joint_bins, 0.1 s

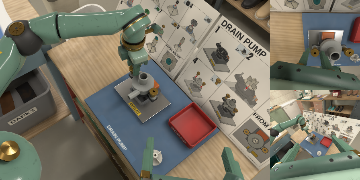R joints 122 53 -29 131 -123 124 9, 396 -187 447, 74 45 -50, 52 -86 -1, 110. L joints 117 18 -96 66 -115 112 -16, 637 113 138, 0 -1 -100, -46 -89 1, 36. Torso joints 180. Base. Camera 255 -184 831, 40 30 -87, 62 -78 2

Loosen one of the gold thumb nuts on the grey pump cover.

128 128 128 128 128 128 128 255 130 127 124 127 133 125 87 83 128 128 128 128
